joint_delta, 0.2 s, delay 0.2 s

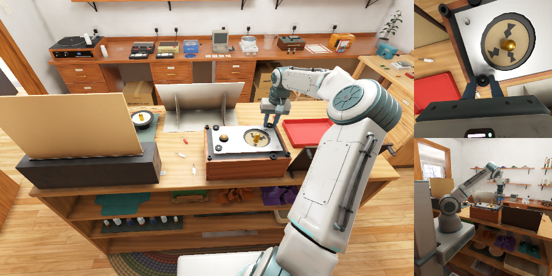R joints 41 51 45 76 -36 68 -164, 640 -161 169, 0 0 -100, 15 99 0, 29. Torso joints 602. Base. Head -3 45. Camera -6 147 737, 71 -4 -70, -5 -100 0

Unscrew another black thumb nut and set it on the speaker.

R500500500500500499500513 B500500500
